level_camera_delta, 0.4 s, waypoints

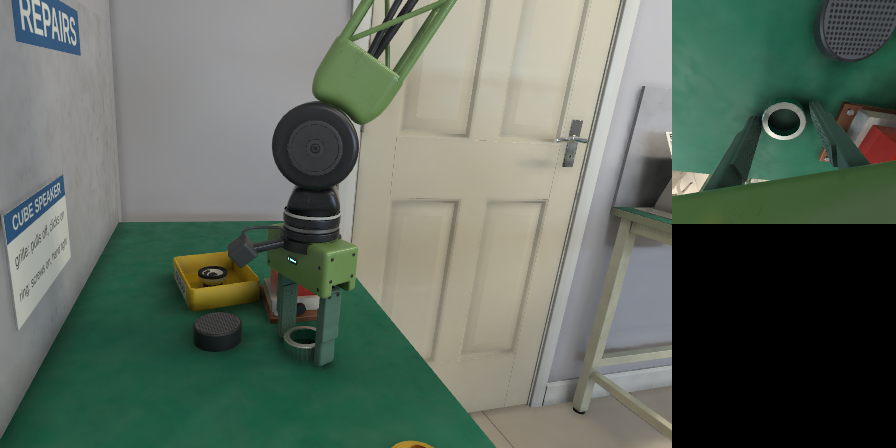R -16 294 482, 0 100 0, -65 0 76, 64. Camera 302, 2 28 96, 100 -8 0

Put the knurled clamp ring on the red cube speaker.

R500500500500500500477
